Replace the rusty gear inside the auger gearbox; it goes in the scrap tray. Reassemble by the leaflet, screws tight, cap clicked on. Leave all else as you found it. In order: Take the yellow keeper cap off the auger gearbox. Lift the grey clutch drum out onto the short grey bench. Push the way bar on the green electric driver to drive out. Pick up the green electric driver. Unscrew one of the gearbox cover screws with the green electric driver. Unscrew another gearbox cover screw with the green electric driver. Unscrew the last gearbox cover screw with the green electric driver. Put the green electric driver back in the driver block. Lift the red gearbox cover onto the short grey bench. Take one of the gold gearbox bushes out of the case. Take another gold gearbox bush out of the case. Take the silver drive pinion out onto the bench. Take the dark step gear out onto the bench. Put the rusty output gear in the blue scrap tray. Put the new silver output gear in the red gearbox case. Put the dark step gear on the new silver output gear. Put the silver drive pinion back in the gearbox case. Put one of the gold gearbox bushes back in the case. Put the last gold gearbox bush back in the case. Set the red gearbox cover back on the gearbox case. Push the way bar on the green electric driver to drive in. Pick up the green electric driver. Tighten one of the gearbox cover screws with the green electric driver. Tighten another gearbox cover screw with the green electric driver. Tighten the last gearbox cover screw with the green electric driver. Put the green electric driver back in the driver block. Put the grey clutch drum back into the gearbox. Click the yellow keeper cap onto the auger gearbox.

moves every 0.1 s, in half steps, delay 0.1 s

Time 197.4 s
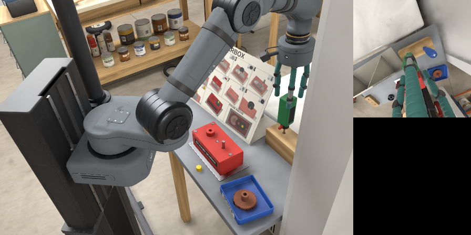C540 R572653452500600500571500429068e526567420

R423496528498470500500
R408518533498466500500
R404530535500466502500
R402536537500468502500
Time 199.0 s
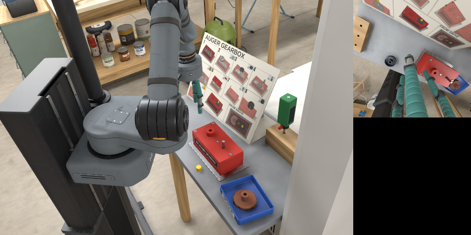C540 R492679481501600499598499520068e487564439

R408546535502468502500
R425554528500470502500
R445560521500474502500
R471560512502484502500
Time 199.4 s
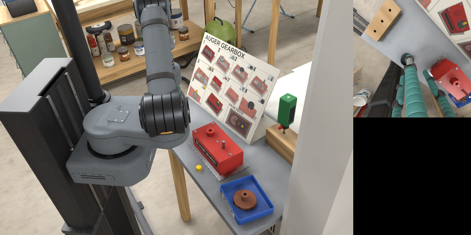C540 R474690488501600499591500542068e477570449

R492550502
R502532498
R502516500
hold
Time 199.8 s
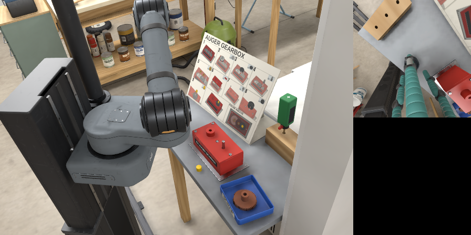C540 R471700488500600500589500546068e475578455

hold
R500500500
hold
hold
R502520498
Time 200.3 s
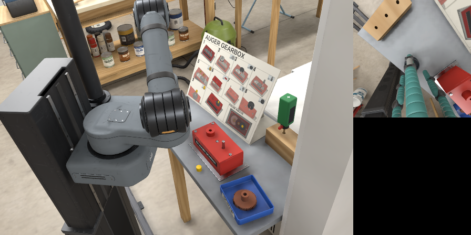C540 R471700489500600500589500546068e475578455

R502540498
R500542500
R500530502e498530506
R500516500
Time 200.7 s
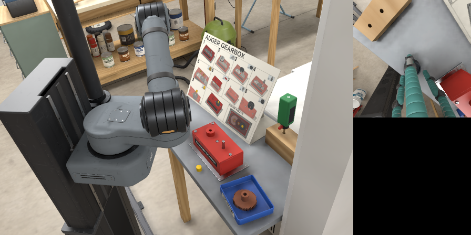C540 R471707488500600500589500546068e475583457

hold
hold
hold
R500500500500500500460
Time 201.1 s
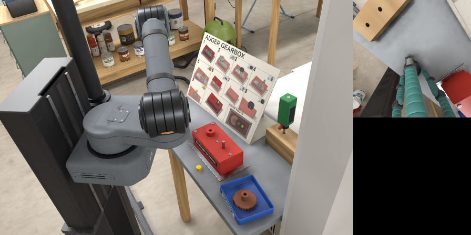C540 R471709488500600500589500546068e475585457

R500500500500500500460
R500500500500500500460
R500500500500500500460
R500500500500500500490
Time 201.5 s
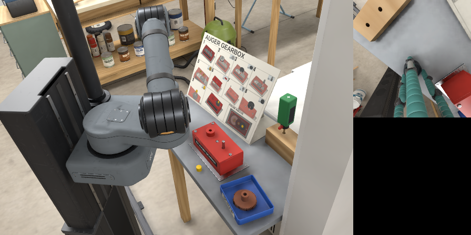C540 R471708488500600500589500546054e475585457

R500500500500500500490
R500500500500500500490
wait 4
R500482500
R502462498
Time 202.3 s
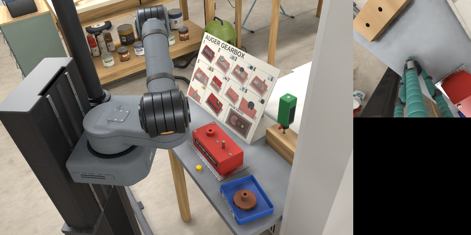C540 R471708488500600500589500546053e475585457

R508444492
R519434479
R536434462e523446449
R551442445e529452436
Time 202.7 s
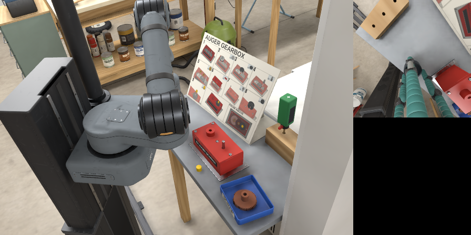C540 R473697486500600501589500546053e476576452

R560450435
R564456430
R564464428
R566468430
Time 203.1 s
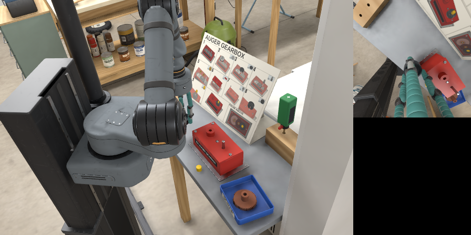C540 R486686473500600501589500546053e483566437

R568472428
R568474426
R568476426
R568478428
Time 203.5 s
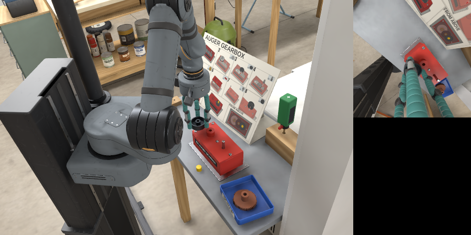C540 R499680460500600501589500546053e490559424

R566484428
R562494432
R545510451
R525518475
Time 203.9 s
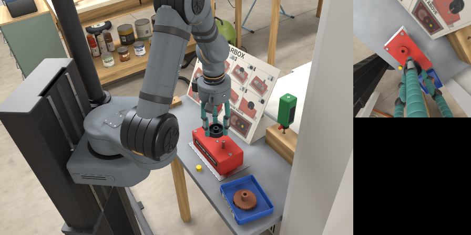C540 R515677442500600501589500546053e496556412

R511516489
R506508496
hold
hold
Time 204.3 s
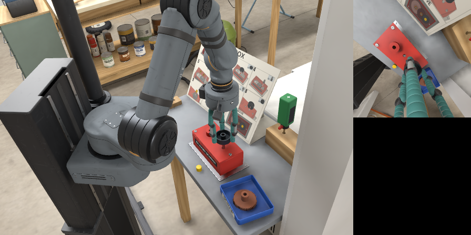C540 R519680439500600500589500546053e499557412

hold
hold
R498506502
R498512502
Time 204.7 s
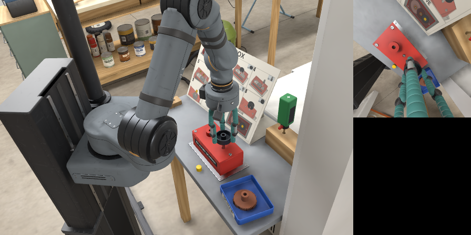C540 R519680438500600500589500546053e499557411

R500514500
R500512500
R500508500
hold
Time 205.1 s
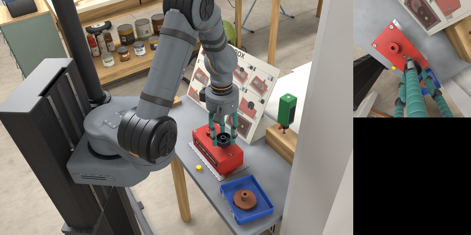C540 R519683439500600500589500546053e500559413

hold
hold
R500518500
R500536500
R500534500
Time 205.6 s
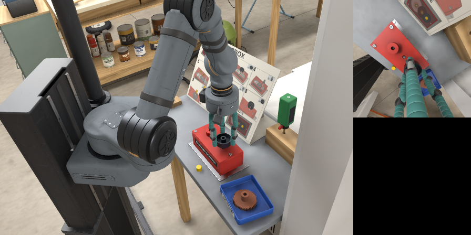C540 R519685438500600500589500546053e501560414

R500522500500500500500
R498510500
hold
R500502500
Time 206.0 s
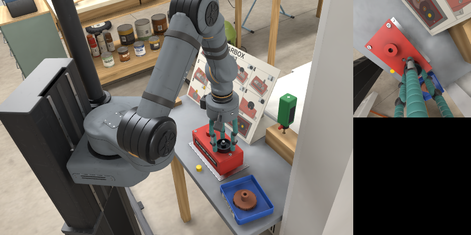C540 R519690439500600500589500546053e503564417

hold
R500502500500500500513
hold
R500500500
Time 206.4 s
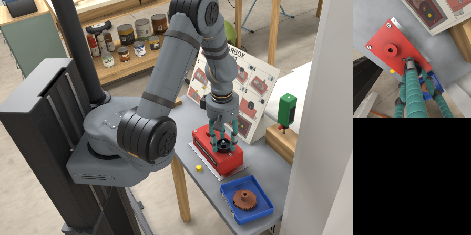C540 R519690439500600500589500546054e503564417

R500496500
R500490500
R498474498
R494460498
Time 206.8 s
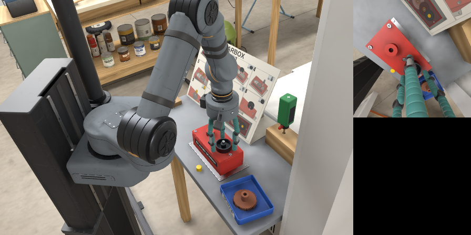C540 R519688439500600500589500546066e503563416

R482464495e473476475
R465478490
R439496483
R419508478
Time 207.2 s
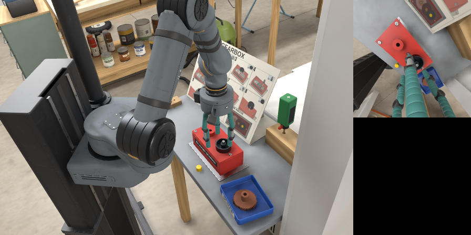C540 R513682437501600500589499546066e497558412

R419522478
R433532482
R459550486
R482564493
